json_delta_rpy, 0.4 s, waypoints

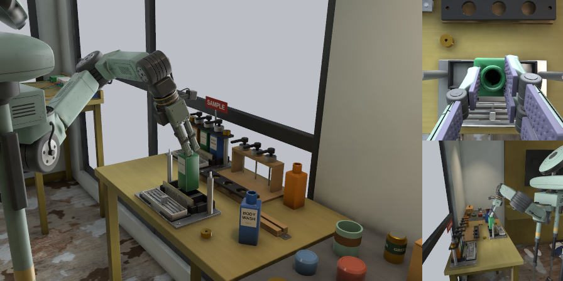R 544 -261 167, 40 -11 -91, -26 -97 0, 24. Camera -271 -987 545, 75 59 -32, 62 -78 2

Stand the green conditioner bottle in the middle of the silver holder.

{"arm": {"position": {"x": 1.3, "y": -0.7, "z": -14.1}, "rotation": {"roll": 0.3, "pitch": 0.4, "yaw": 0.0}, "grip": 0.12}}
